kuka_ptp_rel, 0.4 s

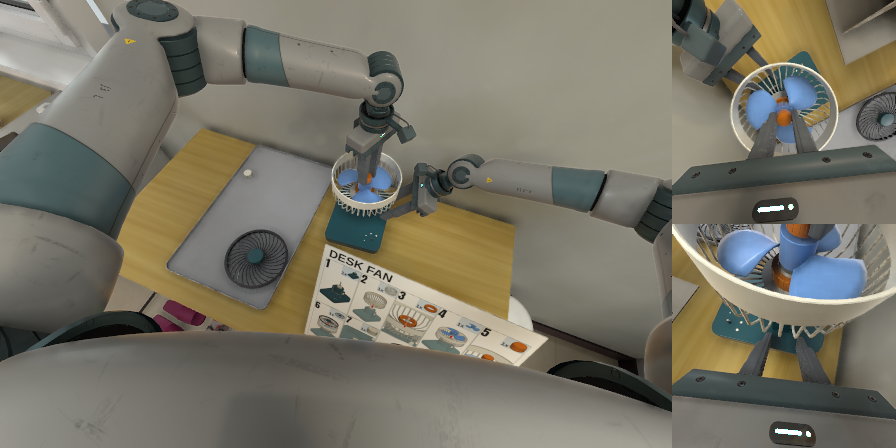R joints 66 43 -99 97 -87 37 140, 573 -105 825, 6 59 -80, 100 -10 0, 46. L joints 89 11 -102 93 89 -77 -46, 575 -31 968, 0 0 -100, -79 61 0, 27. Torso joints 797. Base. Head 6 60. Camera 118 4 1506, 49 5 -87, 10 -99 0

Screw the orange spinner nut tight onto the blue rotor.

R: PTP_REL {A1 -0.59, A2 -0.31, A3 -0.04, A4 -0.78, A5 0.15, A6 -0.38, A7 -0.71}
R: GRIP(46.4)
L: PTP_REL {A1 -0.54, A2 0.09, A3 -0.32, A4 0.15, A5 -0.95, A6 0.55, A7 -47.35}
L: GRIP(0.5)
SET_torso({t1 6.6})
